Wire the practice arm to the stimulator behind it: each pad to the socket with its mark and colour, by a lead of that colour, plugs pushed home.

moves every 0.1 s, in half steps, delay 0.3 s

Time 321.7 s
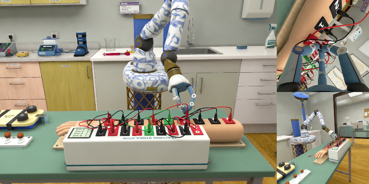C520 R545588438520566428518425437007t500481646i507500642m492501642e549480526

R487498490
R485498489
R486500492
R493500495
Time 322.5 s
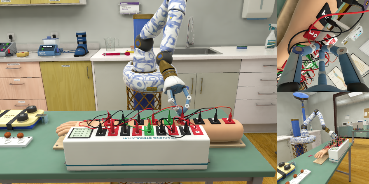C520 R540588434520566428518425437007t500481646i507500642m492500642e546481523

R513490510
hold
hold
R500500500
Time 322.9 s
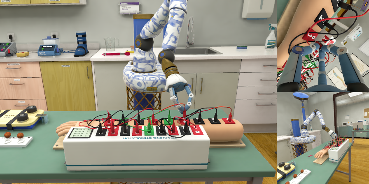C520 R543586436520566428518425437007t500481646i507501642m492501642e548479527

hold
hold
R503502503
R505504504
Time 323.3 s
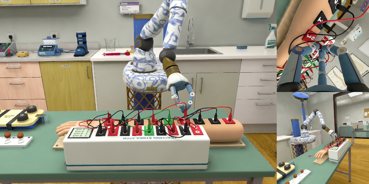C520 R544586437520566428518425437007t500481646i507501642m492500642e548479527

R504506502
R500508500
R498508499
R497504497
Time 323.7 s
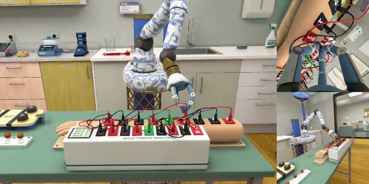C520 R544586437520566428518425437007t500481646i507501642m492500642e549479527

R496504494
R496506494
R497508497
R500510500
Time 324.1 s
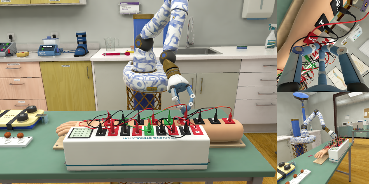C520 R544588437520566428518425437007t500481646i507501642m492501642e549481526

hold
hold
hold
hold
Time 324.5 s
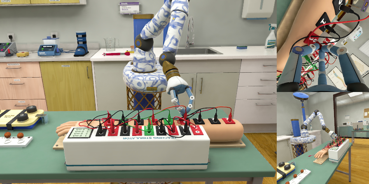C520 R543589436520566428518425437007t500481646i507501642m492501642e550482525

hold
R500506500512500503500
R502510501524500506500
R500508500526500505500
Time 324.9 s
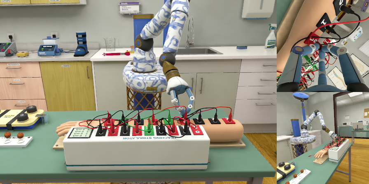C520 R543589436520566428518425437007t500481646i507501642m492501642e550482525

R500508500524500506500
R500506500522500505500m511497494
R502514505524498506500i489496493m511496494
R501512503522498505500
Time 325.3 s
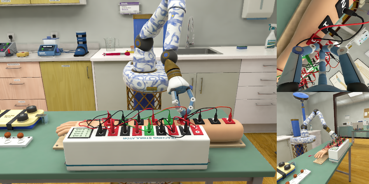C520 R543591437518576438520435426008t500480646i507503642m492503643e540477522

R502508496518500503500m512493493e356506451
R503508493518500503500i489492492
R502510496514500502500
R502510501
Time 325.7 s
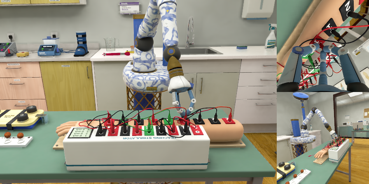C520 R543592437514585449523448418010t500481646i507505643m491506643e517475515

R503512503504498500500
hold
hold
Rt500501500i492497496m508497497
